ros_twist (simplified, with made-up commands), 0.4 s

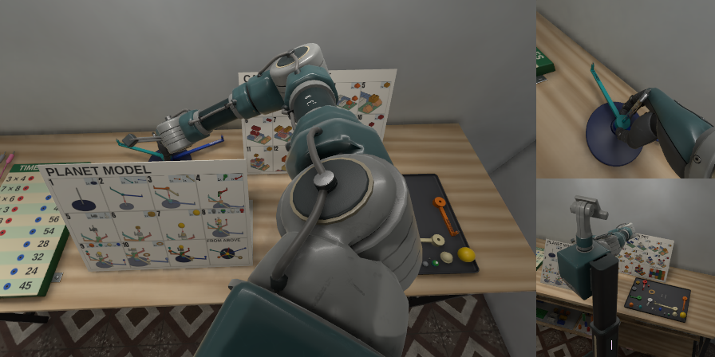R 597 -347 51, 20 19 -96, 76 -65 3, 22, tips 15 28 124, 23 66 125, 6 65 125, -10 43 56, -22 42 51. Base. Head -62 58. Camera 86 -67 695, 25 -47 -85, -88 -47 0

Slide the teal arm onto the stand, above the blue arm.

twist: {linear: {x: 0.000, y: 0.000, z: 0.000}, angular: {x: 0.00, y: 0.00, z: 0.10}}
gripper: {position: 0.008}
thumb: {thumb_x: 0.000, thumb_y: 0.000, thumb_z: 0.000}
index: {index_x: 0.000, index_y: 0.000, index_z: 0.000}
middle: {middle_x: 0.000, middle_y: 0.000, middle_z: 0.000}
ring: {ring_x: 0.000, ring_y: 0.000, ring_z: 0.000}
little: {little_x: 0.000, little_y: 0.000, little_z: 0.000}
cmd_vel: {linear: {x: 0.000, y: 0.000}, angular: {z: 0.000}}
head: {pan: 0.00, tilt: 0.00}
